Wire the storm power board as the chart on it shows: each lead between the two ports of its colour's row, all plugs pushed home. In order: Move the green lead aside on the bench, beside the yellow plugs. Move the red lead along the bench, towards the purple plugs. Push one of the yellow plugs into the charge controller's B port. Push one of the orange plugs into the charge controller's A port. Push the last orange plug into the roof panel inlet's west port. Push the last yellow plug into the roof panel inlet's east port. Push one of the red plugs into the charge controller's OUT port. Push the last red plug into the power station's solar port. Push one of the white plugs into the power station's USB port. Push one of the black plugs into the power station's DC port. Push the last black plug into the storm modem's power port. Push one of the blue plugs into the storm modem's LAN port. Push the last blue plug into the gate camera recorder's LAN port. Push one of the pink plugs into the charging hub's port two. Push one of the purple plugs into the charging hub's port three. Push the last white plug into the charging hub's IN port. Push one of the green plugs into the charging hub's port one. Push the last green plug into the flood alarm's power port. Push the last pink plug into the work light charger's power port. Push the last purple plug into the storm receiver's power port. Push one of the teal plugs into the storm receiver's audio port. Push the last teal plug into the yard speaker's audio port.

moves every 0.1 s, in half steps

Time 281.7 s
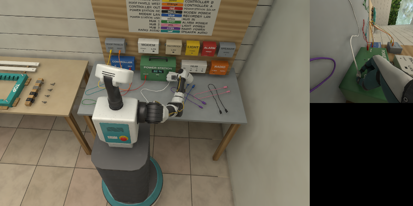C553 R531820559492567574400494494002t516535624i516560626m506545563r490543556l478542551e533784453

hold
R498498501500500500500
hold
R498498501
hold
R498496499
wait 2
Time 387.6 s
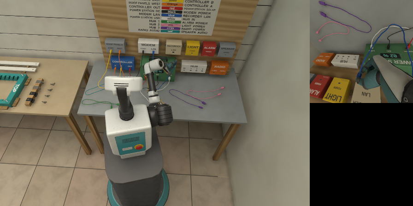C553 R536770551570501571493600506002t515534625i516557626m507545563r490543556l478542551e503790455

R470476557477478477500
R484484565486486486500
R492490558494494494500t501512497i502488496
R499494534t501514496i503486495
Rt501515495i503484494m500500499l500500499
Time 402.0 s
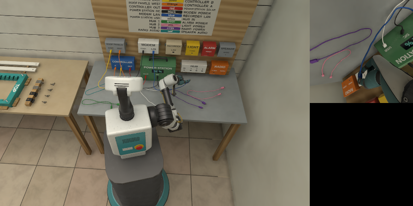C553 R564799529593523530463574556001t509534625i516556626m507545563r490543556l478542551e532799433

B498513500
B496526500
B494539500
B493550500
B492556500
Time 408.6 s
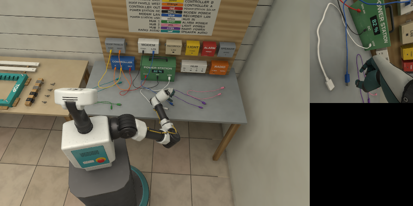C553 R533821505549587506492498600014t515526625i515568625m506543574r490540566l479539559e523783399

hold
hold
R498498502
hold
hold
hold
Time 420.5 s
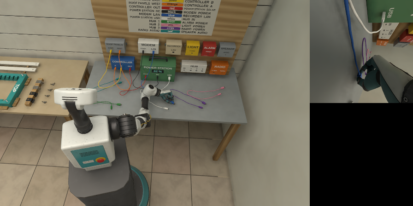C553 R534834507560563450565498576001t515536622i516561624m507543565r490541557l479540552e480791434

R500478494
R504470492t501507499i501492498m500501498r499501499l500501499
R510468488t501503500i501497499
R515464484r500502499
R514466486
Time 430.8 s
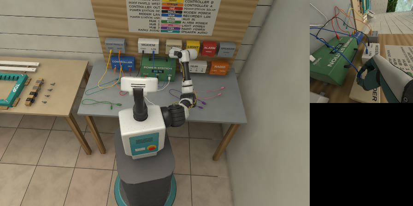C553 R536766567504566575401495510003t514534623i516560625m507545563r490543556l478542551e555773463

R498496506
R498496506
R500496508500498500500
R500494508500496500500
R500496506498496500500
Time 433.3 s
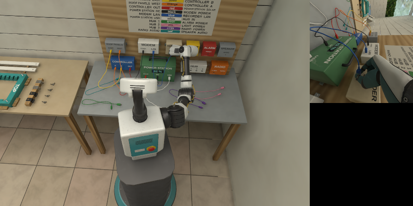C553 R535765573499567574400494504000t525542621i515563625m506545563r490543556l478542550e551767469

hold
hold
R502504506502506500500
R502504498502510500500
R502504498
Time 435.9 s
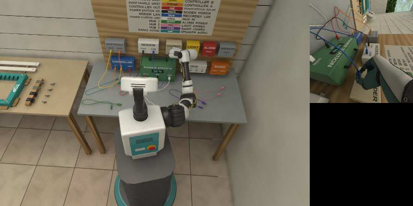C553 R535766567504566575401494510002t519536623i516562626m506544565r490542557l479541552e555773463

hold
hold
hold
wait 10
R500492500496490494500t500506498i500493498
R502490502492480490500r499500499
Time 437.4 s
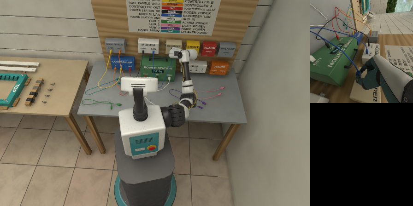C553 R535767567504566575401494510002t519536623i516562626m506544565r490542558l479541552e555773464

R502486504490474488500t501507498m500501499
R502488504492476488500t500506498l500501499
R502488504494484492500r500501499
R500492502
R498494502
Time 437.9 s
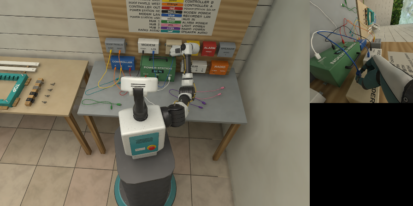C553 R536765569496571570400503492001t520537623i515562626m506545564r490543557l478542551e552764470

R498496502
R498496504
R498498504
R498496506500498500500
R500494506500496500500
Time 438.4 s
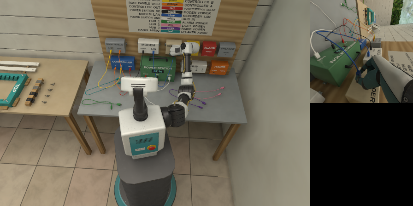C553 R536765571496571570400503492001t520537623i515562626m506545564r490543557l478542551e551762472

R500494506500494498500
R500496506
R500496504500498500500t500506498i501493498
Rt500508498i501492498
Rt500510497i501490497m500500499
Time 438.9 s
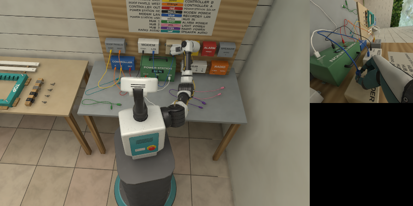C553 R536765572494572569401503489001t521537623i515562625m506545564r490543557l478542551e550760473

Rt501512496i501488497r500500499
Rt501513495i502486496
Rt501515494i502485495
Rt500514495
R498496496502504500500t500512495
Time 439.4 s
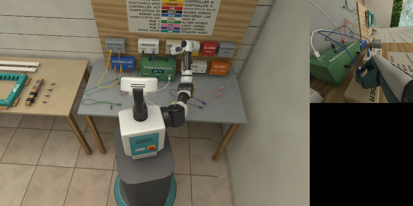C553 R536765572494572569401503488000t523539623i515562626m506545563r490543556l478542551e550760473

R498496488502506500500t500511496i502486496
R497498482502506500500t499510496i502487496
R497496478t496505498i501492498
R495496482t495502499i501494498
Rm500500501r500500501
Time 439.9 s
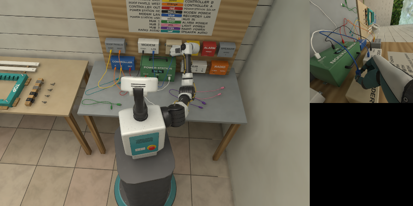C553 R536765569496571570400503492001t522538623i515562626m506545563r490543556l478542551e552764470

R498496494m500500502l500500501
Rt498504499
hold
R498496498
hold
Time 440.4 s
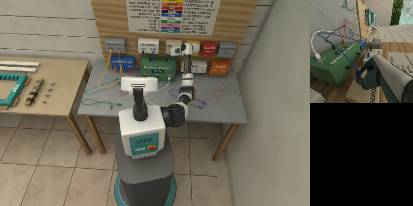C553 R536765569496571570400503492002t520536623i515562625m506545564r490543557l478542552e552764470

hold
hold
hold
hold
hold
hold
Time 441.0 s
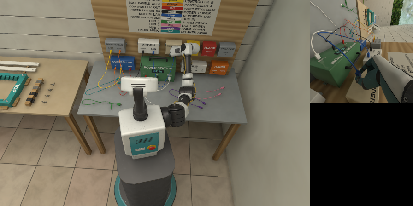C553 R536765569496571570400503492002t520536623i515562625m506545564r490543557l478542552e552764470

hold
hold
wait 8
R498498498492500488500t499506499
R496500498485498481500t500506498
R494498502487498484500t500508498i501493499
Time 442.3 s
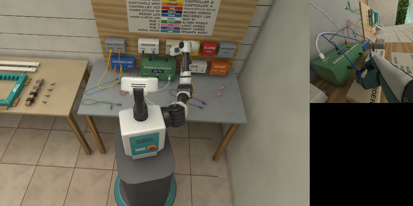C553 R536765569501575566401510490002t520537624i515562625m506545564r490543557l478542552e549762473

R496498502t500506498i501494499m500500499l501500499
R500496502500500498500r500500499
R500496502i501493498
R500494504
R498494504
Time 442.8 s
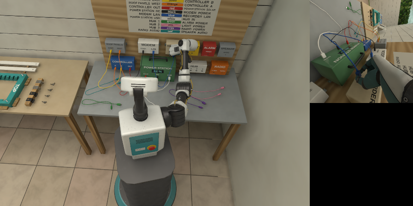C553 R536765570502576565401511490001t520537623i515562626m506545563r490543556l478542551e546759475

R498496506500498500500
R498496506500496500500
R500496508500496500500
R500496506500496500500
R500496502
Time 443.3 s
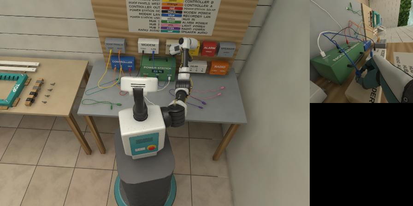C553 R536766572500576565401511487001t520537623i515562626m506545563r490543556l478542551e545756476

Rt500507498i501493498
Rt500509497i501491498
Rt501511496i501490497
Rt502512495i502488496m500500499
Rt502513495i502486496
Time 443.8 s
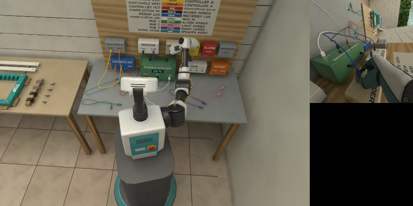C553 R536765572500576565401511487000t521538623i515563626m507545563r490543556l478542551e545755477

Rt500510497i501489497
R500496500t498505499i501492498
R500496502t498506498i501490497
R500496504t499509496i502488496
Rt500511496i502486496
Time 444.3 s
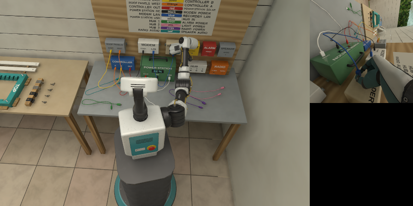C553 R536765573500576565401511487000t522539623i515563626m507545563r490543556l478542551e545755477

Rt500513495i502485495
Ri503484495
hold
hold
R500498492500504498500
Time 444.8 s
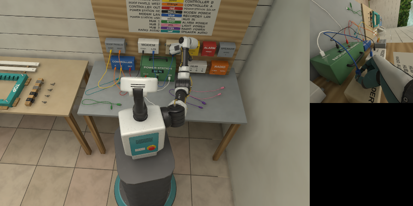C553 R536765573500576565402511487000t523540622i516563626m507545563r490543556l478542551e545754477

R498498486500506498500
R497498480500506500500t499511495i501485495
R497496478t499508497i501487496
Rt496503499i501492498
R496496490t495502500i501494499m500500501
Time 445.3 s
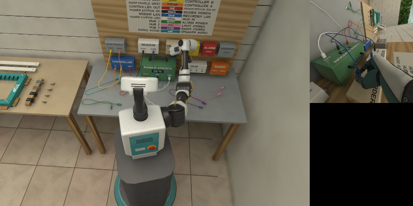C553 R536766570502576565401511490000t522538623i515563626m507545563r490543556l478542551e547759475

Rr500500501l500500501
Rt497503499m500500502
hold
hold
hold
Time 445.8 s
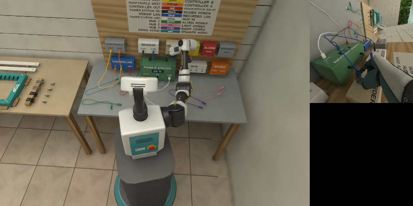C553 R536766570502576565401511490002t519537624i515563626m507545564r490543557l478542552e547759475

hold
hold
hold
hold
hold
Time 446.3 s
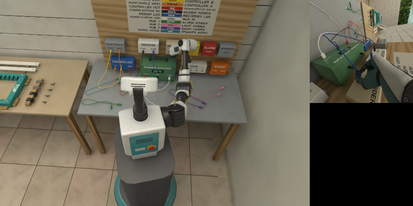C553 R536766570502576565401511490002t519537624i515563626m507545564r490543557l478542552e547759475

hold
hold
hold
hold
hold
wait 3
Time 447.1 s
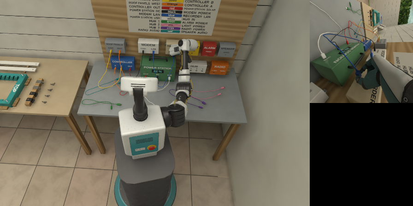C553 R536766570502576565401511490002t519537624i515563626m507545564r490543557l478542552e547759475

hold
R499494478
R500496456500504498500
R508504432498514496500
R513516421494526494500t500506498i501493498
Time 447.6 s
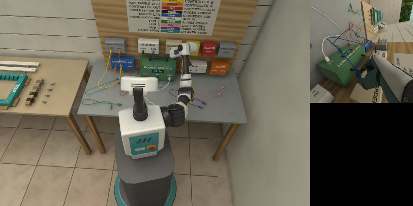C553 R537766561507577564401513496002t519537624i515563626m507545564r490543557l478542552e551766470

R523528423492540494500t501508498i501492498
R532540433492552496500t502509497i501491497m500500499r500500499l500500499
R540546445494560498500t502511496i501490497
R544546454496562498500t502512495i502488496
R549548460498562498500t501512495
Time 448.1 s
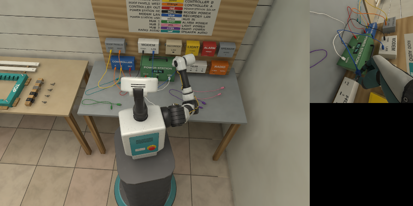C553 R547776547534579551408516536000t522538623i515562626m507545563r490543557l478542551e559781454

R549550462500560500500
R549552464500560500500m500501499
R549552466502560500500i502487496r500500499
R547554468502556500500
R541550471502550500500
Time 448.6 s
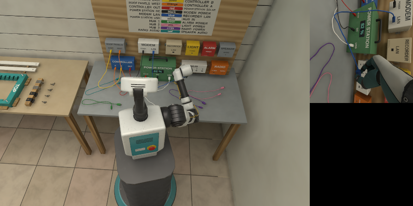C553 R560790537554579528437515577000t524539622i515562626m507546563r490543556l478542551e559790442

R535540475502542498500
R525530481502534498500
R514518488502520498500
Rt498508498i502489497
Rt496503499i501493498
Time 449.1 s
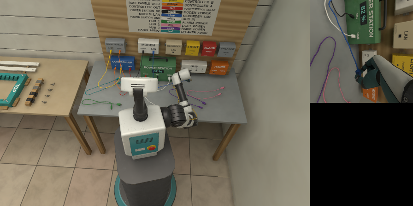C553 R566797533560579516458514590000t524539623i515562626m507546563r490543556l478542551e557794437

Rt495502500i501494499m500499501r500500501
Rm500499502l501500501
hold
Rr500500501 B500502500
B500511503
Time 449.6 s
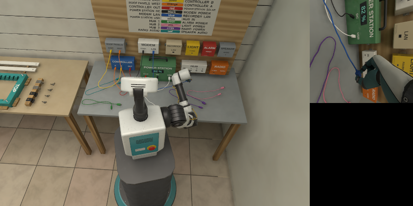C553 R566797533560579516458514590002t520537624i515562626m507544564r490543557l478542552e557794438

B500526508
B499541512
B499550514
B499550514
B500541512
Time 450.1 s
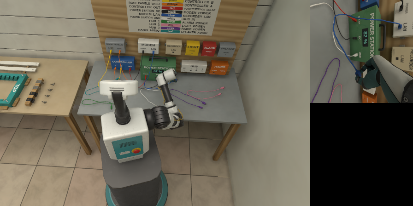C553 R537796531559578519454514588002t520536624i515562626m507544564r490543557l478542552e534794436

B500525507
hold
hold
hold
hold
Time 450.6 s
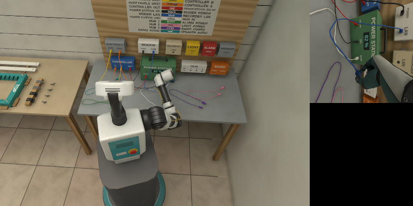C553 R535798532559579519453514587002t520536624i515562626m507544564r490543557l478542552e530793435

hold
hold
hold
hold
hold
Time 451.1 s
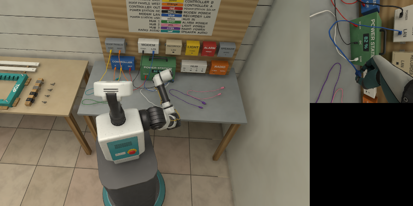C553 R534797531559579519453514587002t520536624i515562626m507544564r490543557l478542552e529794435

R498496498
hold
hold
hold
R500498498500502500500
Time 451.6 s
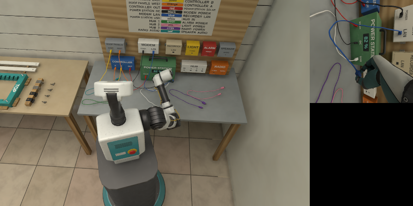C553 R533797531559579519453514587002t520536624i515562626m507544564r490543557l478542552e529794435

R500506492502514502500
R500516484502528502500
R498528474502540504500
R498534470504548504500
R499540466506556504500m500500501l500499501
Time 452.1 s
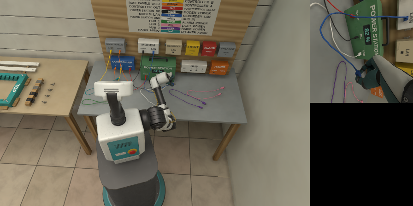C553 R534804526559580503481511598002t519536624i515562626m507544564r490543557l478542552e522797433

R499544464506560502500i501494498
R497546462506562502500t500507498i500493498m499500500
R495548460506562500500t501509497i501492497m500500499r499500499l500501499
R493550460506562498500t500507498i501493498m500501498
R495552458506560498500t501509497i501492498
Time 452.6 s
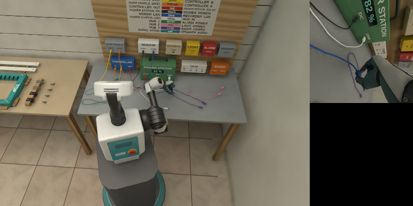C553 R533817515553582476534506594001t520537624i515562626m507545564r490543557l478542552e509801430

R509556452506550496500t501510496i501491497r500501499
R523558450504536496500t502512496i501489497
R531552454502520498500t499506498i501493498l500500499
R531536466502510500500t497503499i500494499l501500500
R526526474m500499501r500499501
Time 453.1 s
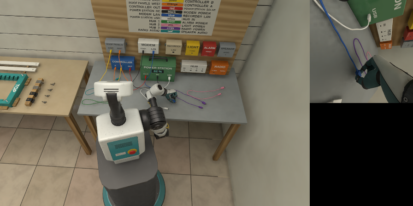C553 R539829505547582467555502584001t520537623i515563626m507545563r490543556l478542551e511804423

R520518480i501494498l501499501
R510510486m500499502
hold
hold
hold
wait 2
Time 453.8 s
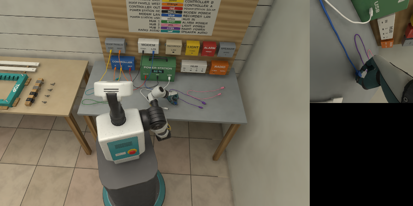C553 R541832503547582467554502584001t519537624i515562625m507544565r490542557l478541552e514804420

hold
R498498500
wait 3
R498496498500500498500t499502499i500497499
R496494496t501500500i500499500
Rt500498500i500502500
R496494498500500498500t500496500i500504500
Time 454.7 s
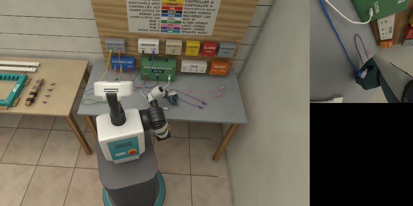C553 R541831503548581467554502584004t520535624i515564626m507544565r490542557l478541552e513804420

R496492500496504490500t500495500i500505500
R494486504492508482500t500495500
R494482506488510478500t498495501i500501500m500499503r500500503l500500503
R494478508488510476500t497496501m500498504r500500504l500499503
R494480506488510476500t497497501m500501505r500499504
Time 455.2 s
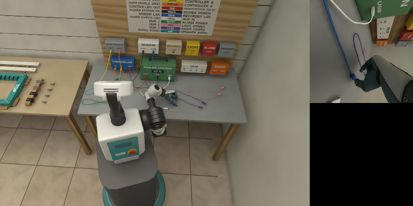C553 R540828504558570457560499580012t517528625i515568626m507543568r490542560l478540555e507803426

R494480504490510480500t498498500m500501504r500500503l501498503
R498480500500506496500m500501504r500500502l501499503
R500476498514502514500t499500500m500499503r500500502l501499503
R504474494522498524500t499500500m499500502r500500502
R504474494524498528500m499500502l500500502
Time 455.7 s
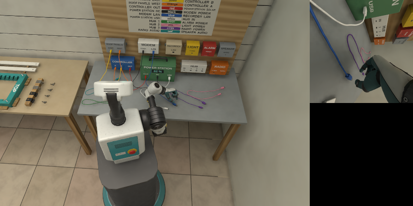C553 R540823504553575461563497578014t515526625i515568626m506543573r490542564l479538558e507803427

R504476494522500528500r500499501
R502478496520500526500m500500501r500499501
R500484496514500516500
Rr500499501
hold
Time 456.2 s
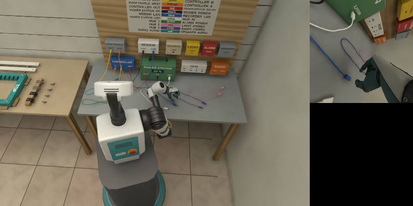C553 R540821504541586470563497578014t515526625i515568626m506543574r490540566l479539560e515803424

hold
hold
R494508496492496490500t500497500i500503500
R492518492484492480500
R488526490478490472500
R488526490478492472500
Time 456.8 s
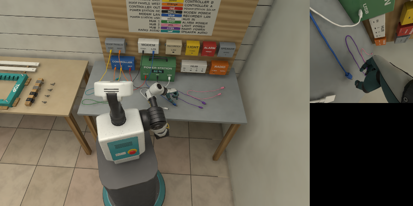C553 R540824502551578465559497580018t515524625i516570626m506543574r490540566l479539560e510804423

R492526494482494478500
R496524498488498482500
R500524502490500486500
R498524502490500486500
R500520502
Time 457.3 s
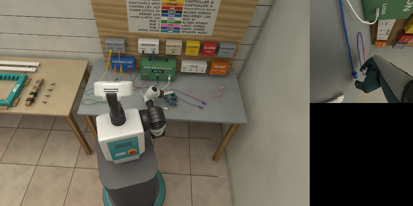C553 R539830502564564457557498582018t515524625i516571626m506543574r490540566l479539560e504804424

R498512502
R502504504
R504498506
R508494510
R508490512
